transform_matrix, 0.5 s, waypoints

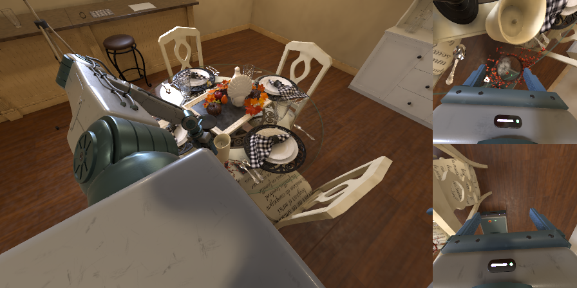R 725 -239 1085, 0 0 -100, 0 -100 0, 110. L 347 499 922, 24 -28 -93, 43 -82 36, 85. Camera 97 65 1619, 35 51 -79, 82 -57 0
right matrix: 1.000 0.000 0.000 0.725 0.000 -1.000 -0.002 -0.239 0.000 0.002 -1.000 1.085; gripper: 0.110
left matrix: 0.869 0.434 0.239 0.347 0.489 -0.825 -0.283 0.499 0.074 0.363 -0.929 0.922; gripper: 0.085

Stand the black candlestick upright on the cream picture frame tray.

right matrix: 1.000 0.000 0.001 0.725 0.000 -1.000 -0.001 -0.239 0.001 0.001 -1.000 1.084
left matrix: 0.775 0.250 0.580 0.332 0.449 -0.864 -0.227 0.528 0.445 0.436 -0.782 0.890
